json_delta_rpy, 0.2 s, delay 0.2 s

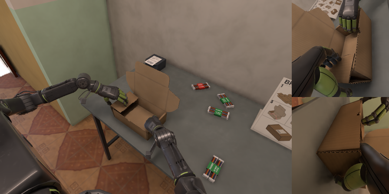R 556 -62 19, 62 7 -78, 2 99 10, 10, tips 12 32 124, 21 56 124, 4 57 124, -13 58 121, -27 57 109. L 510 174 74, 29 -9 -95, -48 84 -23, 72, tips 15 -5 125, 21 -93 125, 4 -92 124, -12 -90 122, -28 -91 108. Base. Camera 118 -364 759, 55 47 -70, 65 -76 0

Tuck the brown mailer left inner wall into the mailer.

{"right": {"position": {"x": 0.2, "y": 0.3, "z": -0.1}, "grip": 0.00}, "left": {"position": {"x": 6.1, "y": -1.5, "z": -1.1}, "rotation": {"roll": -0.7, "pitch": 2.1, "yaw": -4.7}, "grip": 0.03, "thumb": {"thumb_x": 0.7, "thumb_y": -13.4, "thumb_z": -5.5}, "index": {"index_x": 0.0, "index_y": 10.3, "index_z": -2.7}, "middle": {"middle_x": 0.1, "middle_y": 8.4, "middle_z": -1.5}, "ring": {"ring_x": 0.0, "ring_y": 4.9, "ring_z": 0.0}, "little": {"little_x": 0.0, "little_y": 4.8, "little_z": -0.4}}}
